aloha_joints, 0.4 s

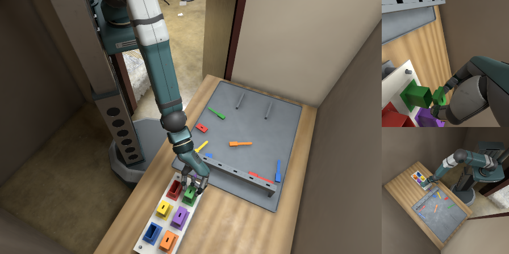R joints 85 60 94 -26 -53, 97 -664 124, -44 -44 -78, 69 -72 1, 14, tips 15 26 124, 15 66 125, 7 44 71. Torso joints 780. Base. Camera 6 -902 828, 21 55 -81, 94 -35 0
[1.489, 1.053, 1.636, -0.448, -0.917, 0.14, 0.015, 0.026, 0.124, 0.015, 0.066, 0.125, 0.007, 0.044, 0.071, 0.780, 0.000, 0.000, 0.000]

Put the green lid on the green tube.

[1.488, 1.076, 1.652, -0.528, -0.952, 0.10, 0.015, 0.028, 0.124, 0.016, 0.063, 0.125, 0.007, 0.044, 0.071, 0.780, 0.000, 0.000, 0.000]
